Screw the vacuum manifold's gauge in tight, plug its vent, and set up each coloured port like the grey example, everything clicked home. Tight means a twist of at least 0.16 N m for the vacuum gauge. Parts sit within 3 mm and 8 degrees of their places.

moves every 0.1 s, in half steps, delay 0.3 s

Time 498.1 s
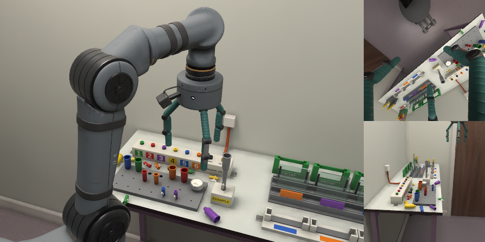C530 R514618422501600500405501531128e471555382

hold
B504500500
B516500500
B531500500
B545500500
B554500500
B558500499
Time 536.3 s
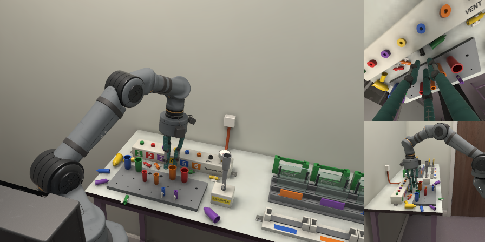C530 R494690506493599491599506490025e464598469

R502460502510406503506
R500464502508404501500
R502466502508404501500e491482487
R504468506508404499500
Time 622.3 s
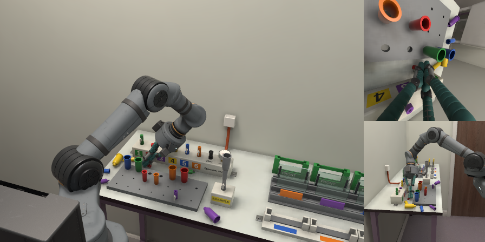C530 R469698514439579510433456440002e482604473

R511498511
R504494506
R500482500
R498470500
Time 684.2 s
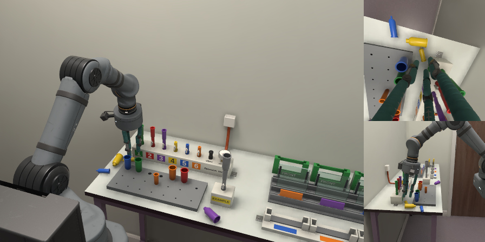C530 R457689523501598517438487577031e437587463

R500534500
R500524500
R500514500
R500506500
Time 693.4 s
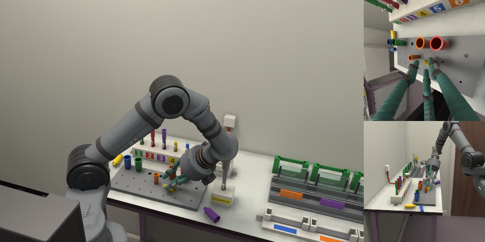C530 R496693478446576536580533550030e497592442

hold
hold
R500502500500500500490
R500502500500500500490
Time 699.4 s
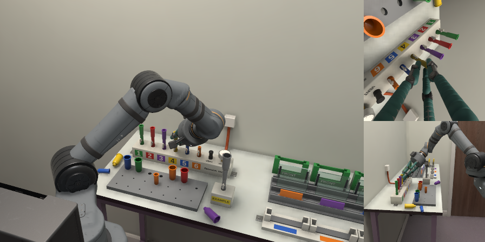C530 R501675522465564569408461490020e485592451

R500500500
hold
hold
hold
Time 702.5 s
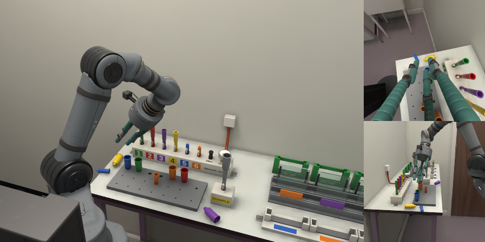C530 R447666505445579525504472596031e452576450

R457580494453536514500
R482566498469524509500
R492546499480514506500
R500524500
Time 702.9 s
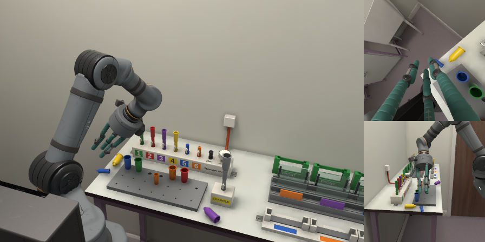C530 R430679501438578509538520590031e451583460

R500508500498502500500
hold
hold
R509504507
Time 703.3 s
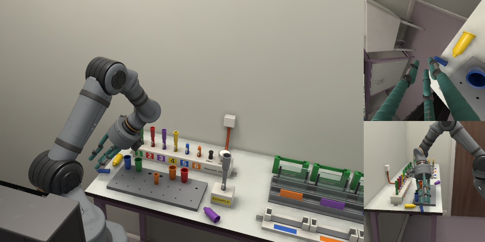C530 R428688501435576505545533583031e454587464

R517512515
R522524520
R520534518
R511538511
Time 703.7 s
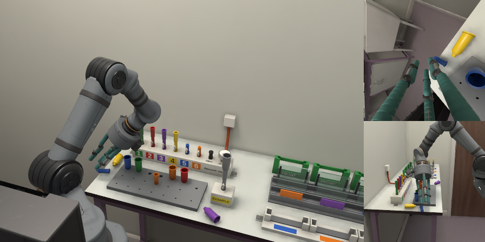C530 R429688502436576505545533583031e455589465

R504538504
R500528500
R500518500
R500508500
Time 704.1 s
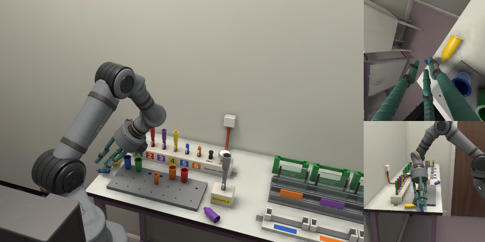C530 R432695505435576505545533583031e459594470

hold
hold
R500504500500500498490
R500504500500500498490
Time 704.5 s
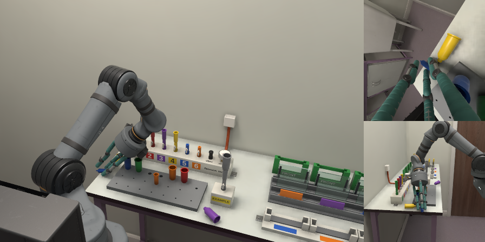C530 R432698505435576505545533583031e460596471

R500504500500500500479
hold
hold
hold
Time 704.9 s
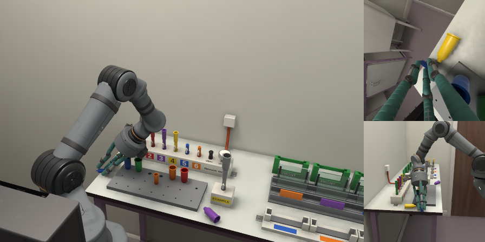C530 R432699505436576505545532583021e460596471

hold
hold
hold
hold
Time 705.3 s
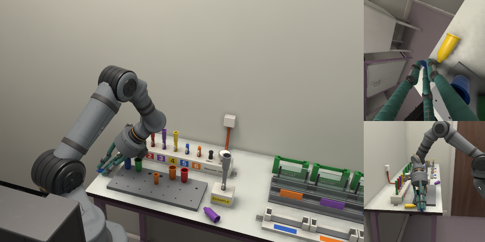C530 R432699505436576505545532583020e460596471

R500494500
R500486500
R500470500
R500452500502498500500
R504424502512490499500
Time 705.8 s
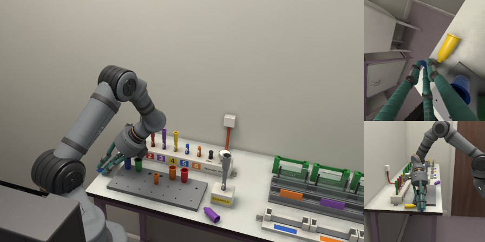C530 R432697505436576505545532583020e459595470

R512404501524478498500
R528396504544458496500
R545404506560442493500
R561420511570436492500
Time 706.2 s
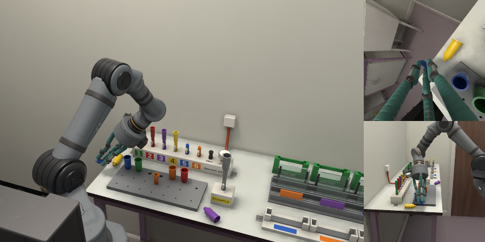C530 R434682506437577508539523589020e456586464

R571440514571434490500
R582460515573432486500
R586474517573432484500
R586488515573434482500e556516501
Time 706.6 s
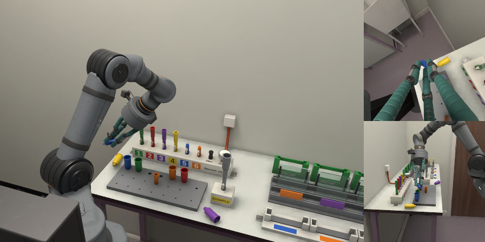C530 R446665507437576516496476597020e459579457

R586496515573436480500
R586500515572438476500
R590500517572438474500
R592500516572438472500
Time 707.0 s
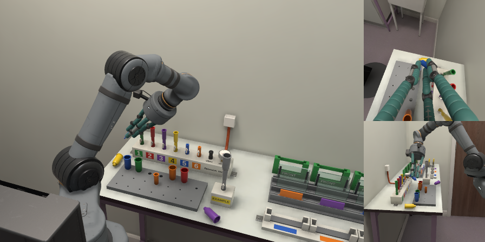C530 R464661511436573525450436558020e471582457

R596500516574440470500
R604502517572442468500
R612504521568446468500
R614512522552460476500
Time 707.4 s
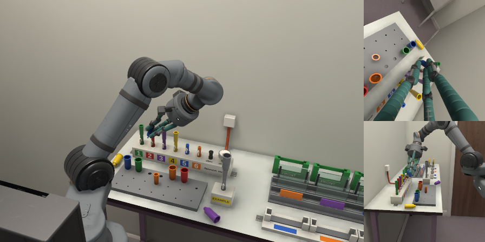C530 R483661514437570533424435492020e487586457

R608518519533476483500
R579524513517490491500
R549528510
R521524506
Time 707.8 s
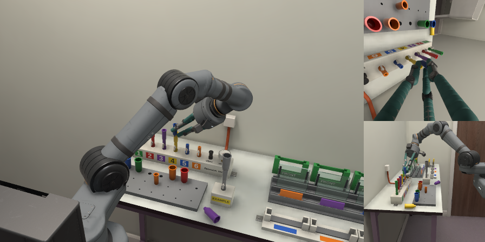C530 R507664518437567539425460448020e507597458

R506518503
R500508502
hold
hold
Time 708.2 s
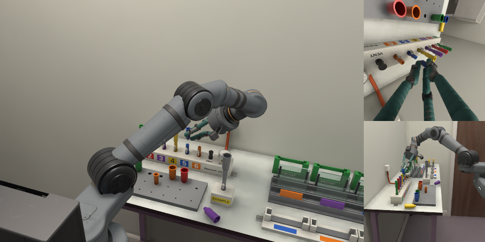C530 R514669520438567541425463446020e513602458

R498508500
R498514498
R498516498
R500516500
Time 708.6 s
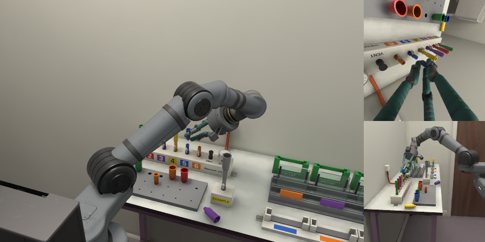C530 R514669520438567541424463446020e512602459

R500516500
R500514500
R500508500
hold
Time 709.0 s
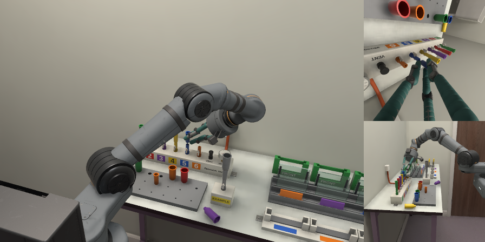C530 R513673520438567541425463446020e513604459

hold
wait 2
R498506502
R498514502
R500518502
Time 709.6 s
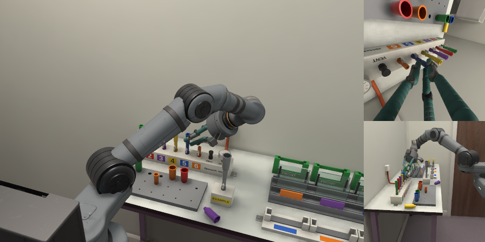C530 R513674520438567541424463446020e513604459

R500524502
R500530502
R500536502496498496500
hold
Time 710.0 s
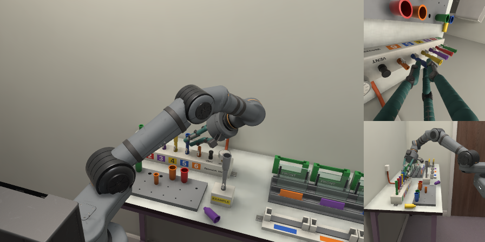C530 R513674520437565542425462446020e514605459

R500532500
R500520500
R500508502
R500502502
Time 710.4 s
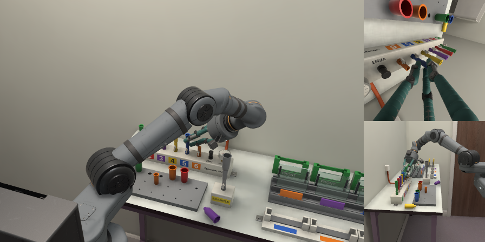C530 R513675520436564543425462445020e515606459

R500498500
hold
hold
R500500500
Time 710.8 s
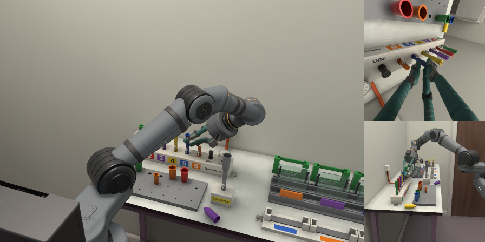C530 R513675520437567540425463446019e513605459

R500502500500500500515
hold
hold
R500502500
hold
